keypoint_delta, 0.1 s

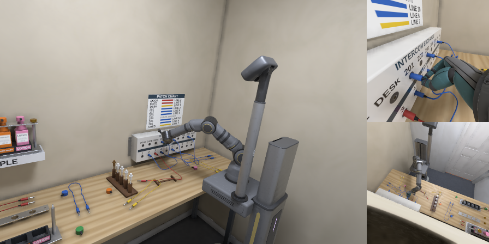R -74 593 1488, -47 71 52, 74 0 67, 0, tips 10 34 103, 14 43 105, 5 37 54. Base. Camera 777, 3 26 96, 99 -11 0

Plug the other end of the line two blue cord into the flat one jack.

R503497496490499491508499508t503487501i499515500m500500507 B500500500
